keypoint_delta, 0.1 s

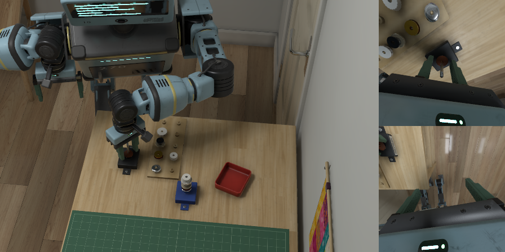R -377 1384 1315, 0 100 0, -99 0 -13, 110. L -175 1515 1203, 0 100 1, -78 1 -63, 42. Base. Camera 1560, 1 76 65, 100 -1 0

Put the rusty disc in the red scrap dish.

R500500500 L500500500530499525470500475 B500500500
